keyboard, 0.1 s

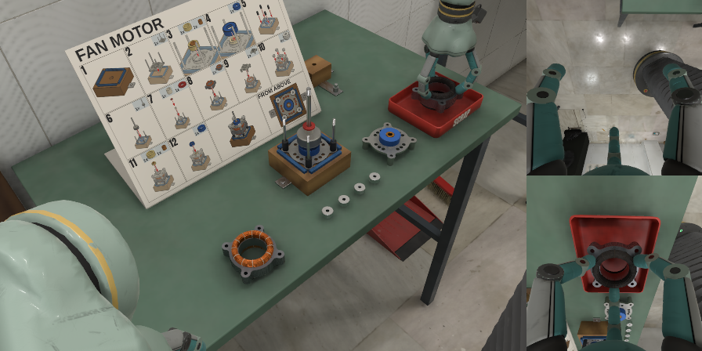R 308 613 813, 0 100 0, 18 0 -98, 61, tips 0 -38 146, 34 20 146, -32 19 146. L -127 444 126, 0 100 0, 35 0 94, 142, tips 0 82 147, 71 -41 147, -71 -41 147. Base. Camera 676, -5 72 69, 100 7 0

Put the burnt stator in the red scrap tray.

R> f4 x15
